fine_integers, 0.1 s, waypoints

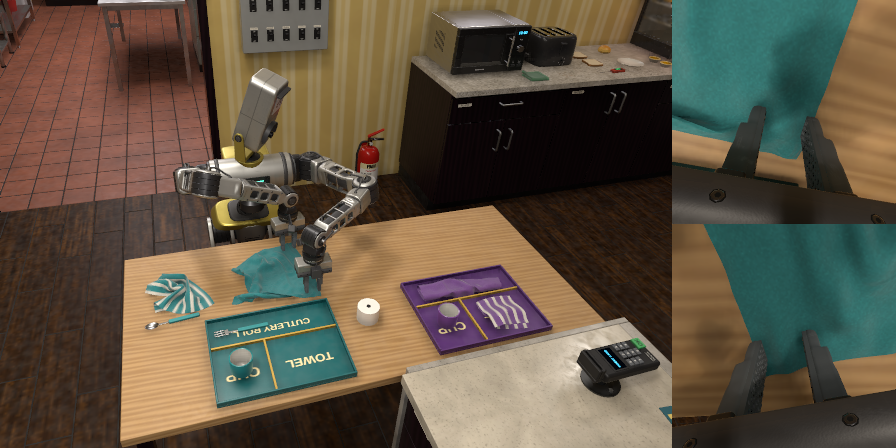R 260 89 13, 1 0 -100, 15 -99 0, 31. L 494 116 13, -1 0 -100, -1 100 0, 31. Base. Camera 1707 -229 1178, -77 26 -58, 29 95 4
25970,8896,1324,-31308,-2441,-103,3074,49396,11626,1322,94,-31364,-14,3077,0,0,0

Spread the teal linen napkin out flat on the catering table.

26102,8646,924,-31298,-2653,-74,2780,49337,11435,1122,230,-31340,-3,2821,0,0,0
